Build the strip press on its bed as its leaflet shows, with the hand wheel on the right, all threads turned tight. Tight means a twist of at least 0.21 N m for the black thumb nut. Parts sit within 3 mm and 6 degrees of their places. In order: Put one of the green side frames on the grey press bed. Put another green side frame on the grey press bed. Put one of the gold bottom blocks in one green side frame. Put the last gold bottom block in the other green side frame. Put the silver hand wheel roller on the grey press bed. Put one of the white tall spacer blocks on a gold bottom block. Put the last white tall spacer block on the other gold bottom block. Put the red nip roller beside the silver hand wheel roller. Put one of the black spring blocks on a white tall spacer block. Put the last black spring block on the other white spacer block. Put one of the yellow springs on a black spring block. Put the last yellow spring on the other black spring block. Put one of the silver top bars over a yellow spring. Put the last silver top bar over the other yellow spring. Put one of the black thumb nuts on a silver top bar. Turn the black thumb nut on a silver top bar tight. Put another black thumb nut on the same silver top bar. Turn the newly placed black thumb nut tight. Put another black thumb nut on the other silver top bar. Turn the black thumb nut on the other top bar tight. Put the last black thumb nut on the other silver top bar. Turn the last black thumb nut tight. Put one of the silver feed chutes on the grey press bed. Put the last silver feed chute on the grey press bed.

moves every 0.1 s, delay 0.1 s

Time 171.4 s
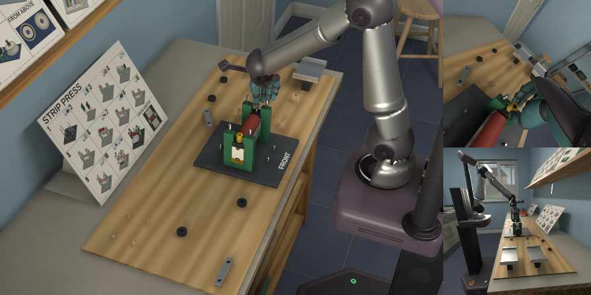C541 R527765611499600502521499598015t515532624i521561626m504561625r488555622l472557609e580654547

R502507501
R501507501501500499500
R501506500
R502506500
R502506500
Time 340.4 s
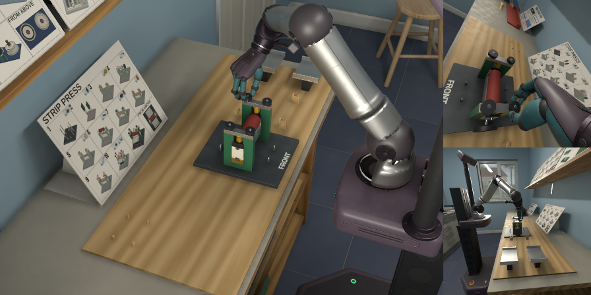C541 R520762614500600501418501443018t515530624i524563625m506564625r490542556l478541551e552670556

R500499500501562501500
R500499501501555500500
R500499501501548500500
R500499501501540500500t502524491i498490497m499489496
R500498501501526500500t501508498i499497499m500496499
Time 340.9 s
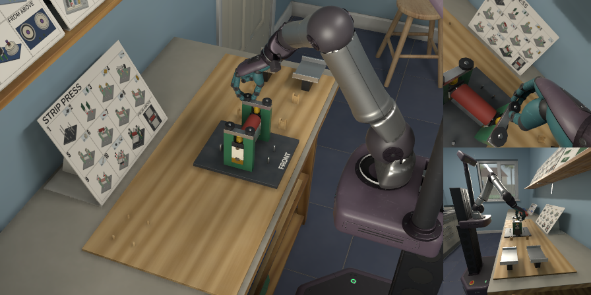C541 R520762614500600499406501535018t515530624i524562625m507564625r490543556l478541551e560662534

R501499501501513500500t500499500i500501500m500501500
R501499502t500497500i500503500m500503500
R501499501t501496500i500505500m500505500
Rt500493500i500509500m500508500r500498504l500500503
Rt500493499i500506500m500504500l500499503
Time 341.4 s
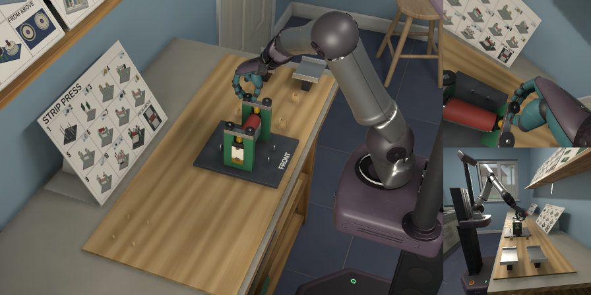C541 R520761614500600500414500550026t515526624i524566625m507567625r490543556l478541551e560662531

Rt500497500r500498507l501498506
R501500500500496500500r500500504l500499504
R501500500500479500500r500500504l500500503
R501500500500459500500t500501500l500500502
R502499501500444500500r500500502
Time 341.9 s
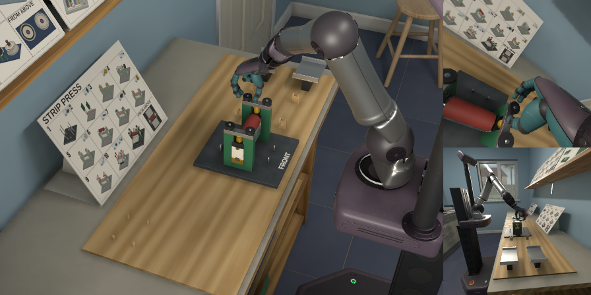C541 R520761614500600500410500544036t515521624i524572625m507571625r490541563l478540557e560662533

R502499501500438500500r500500502
R502499500500437500500l501500501
R502499500499437500500r500499501
R502499500499437500500
R502500500498436500500l500499501
